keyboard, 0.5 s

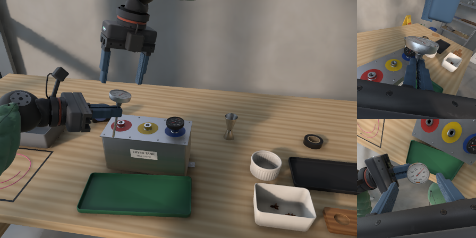R -128 299 630, -23 97 -12, 85 26 45, 76. L -148 385 622, 86 26 45, 46 0 -89, 5. Camera 637, 1 55 84, 100 -1 0

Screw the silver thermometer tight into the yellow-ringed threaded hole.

R> d1 w1 L> d1 r2 x5
